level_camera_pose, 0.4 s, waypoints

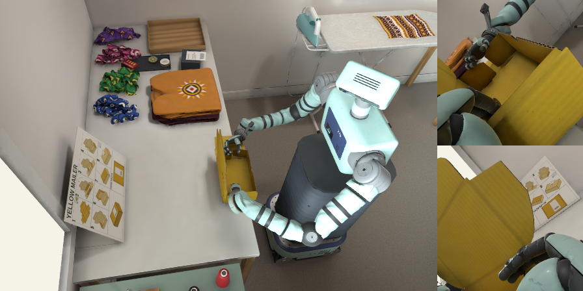R 124 1298 903, 13 -3 -99, -99 -9 -12, 21, tips 17 23 103, 18 53 104, 6 59 105. L 129 1344 700, -1 100 9, 12 9 -99, 35, tips 12 -16 104, 18 -63 106, 3 -64 106. Base. Camera 1368, 3 81 59, 100 -4 0
R531824476513497401401491488021t500500500i500500500m500500500 L532836425499600509512509401035t500500500i500500500m500500500 B500500500

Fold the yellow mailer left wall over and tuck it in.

R531826476513496401401493487018t497501500m497496499 L532837425499600503512503401031i500503499m500502499
